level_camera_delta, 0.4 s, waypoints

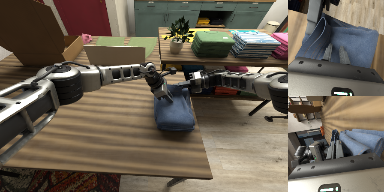R 170 436 453, -92 36 13, 37 92 9, 4. L 133 455 386, 59 80 -3, -5 0 -100, 24. Base. Head 0 49. Camera 1342, 0 75 66, 100 0 0

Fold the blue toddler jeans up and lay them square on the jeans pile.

R500498501500501500517 L500502500500500500500 E501500
